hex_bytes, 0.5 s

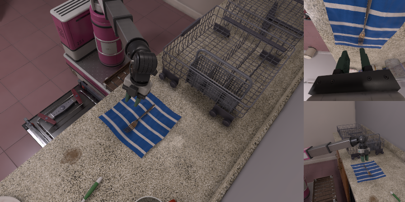R -31 768 487, -22 95 -21, 88 10 -46, 30. Camera 906, 5 85 53, 100 -5 0

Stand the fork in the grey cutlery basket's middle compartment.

B6895A8987F574FAFAAEF
